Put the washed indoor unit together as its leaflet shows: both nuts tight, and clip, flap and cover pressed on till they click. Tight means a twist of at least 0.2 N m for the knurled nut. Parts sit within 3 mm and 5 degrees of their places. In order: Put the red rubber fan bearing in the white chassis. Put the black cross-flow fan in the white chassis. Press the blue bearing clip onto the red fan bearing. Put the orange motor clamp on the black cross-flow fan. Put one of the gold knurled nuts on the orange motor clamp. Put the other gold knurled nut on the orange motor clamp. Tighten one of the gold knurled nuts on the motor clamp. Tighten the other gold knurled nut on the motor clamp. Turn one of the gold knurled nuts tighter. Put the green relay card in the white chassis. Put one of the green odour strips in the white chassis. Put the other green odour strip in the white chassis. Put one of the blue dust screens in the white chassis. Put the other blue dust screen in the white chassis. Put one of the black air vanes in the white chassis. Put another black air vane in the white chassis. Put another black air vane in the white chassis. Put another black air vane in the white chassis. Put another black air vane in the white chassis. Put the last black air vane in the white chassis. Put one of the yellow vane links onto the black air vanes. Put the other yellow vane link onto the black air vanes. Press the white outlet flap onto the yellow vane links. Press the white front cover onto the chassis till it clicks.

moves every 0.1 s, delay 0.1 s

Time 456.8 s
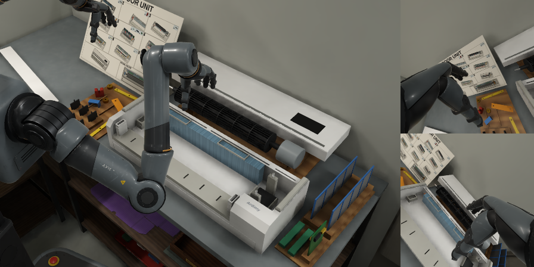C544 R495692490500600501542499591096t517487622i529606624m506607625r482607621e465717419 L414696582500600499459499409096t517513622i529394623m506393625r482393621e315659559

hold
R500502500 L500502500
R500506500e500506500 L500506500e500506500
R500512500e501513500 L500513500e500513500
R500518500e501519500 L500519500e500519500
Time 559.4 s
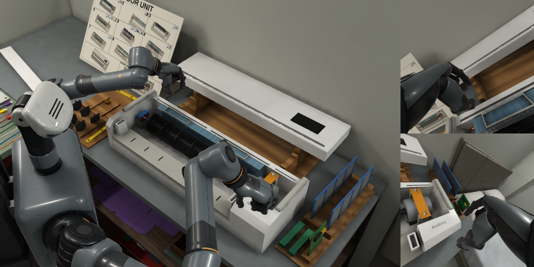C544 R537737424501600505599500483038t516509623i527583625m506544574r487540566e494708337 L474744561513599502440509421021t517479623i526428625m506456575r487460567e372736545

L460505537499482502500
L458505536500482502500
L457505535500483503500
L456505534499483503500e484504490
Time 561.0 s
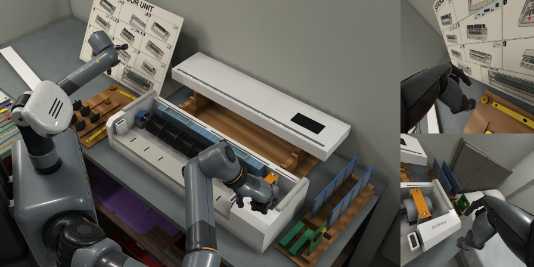C544 R537737424501600505599500483038t516509623i527583625m506544574r487540566e494707337 L403761615499600503535503406020t517479623i526428625m506456575r487460567e352746531

L500541500500493501500e501510495
L501527500
L501514500
hold
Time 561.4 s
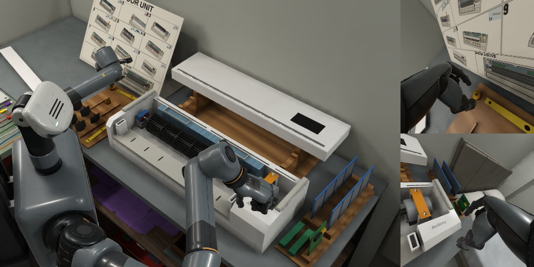C544 R537737424501600505599500483038t516509623i527583625m506544574r487540566e494708337 L402777616497600503543504410020t517479623i526428625m506456575r487460567e352750529

L500501499
hold
hold
hold
L500502501500498500500
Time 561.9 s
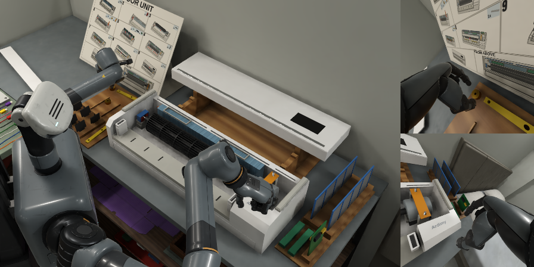C544 R537737424501600505599500483038t516509623i527583625m506544574r487540566e494708337 L403777616497600503542504409020t517479623i526428625m506456575r487460567e352750528

L500506503
L500509502500499500500
L500510500
L500510500
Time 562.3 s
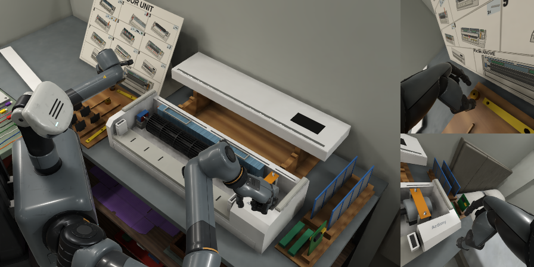C544 R537737424501600505599500483038t516509623i527583625m506544574r487540566e494708337 L403780616497600503544504410020t517479623i526428625m506456575r487460567e353751529

L500509500
L500507500
L500504500
hold
